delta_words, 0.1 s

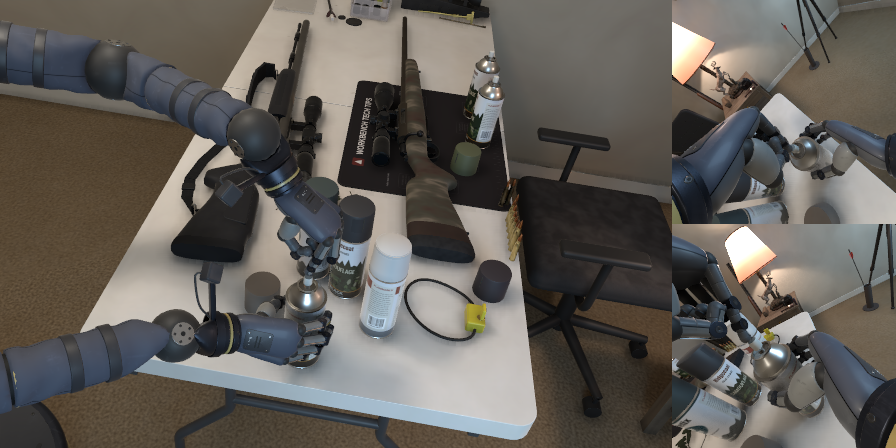R 26 765 666, 44 38 82, 88 0 -47, 58, tips 15 11 124, 21 84 125, 4 85 125, -13 85 122, -28 80 109. L 27 675 671, 1 100 -1, -92 1 40, 0, tips 21 -44 80, 17 -47 124, 6 -44 74, -10 -41 66, -22 -39 60. Camera 879, 7 65 75, 100 -10 0

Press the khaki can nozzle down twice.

R right 0 close 15t503540489i499476497m500486498r500494500l500500500 L up 8 tipaway 0t500500500i500497501m500499501r500500500l501500500
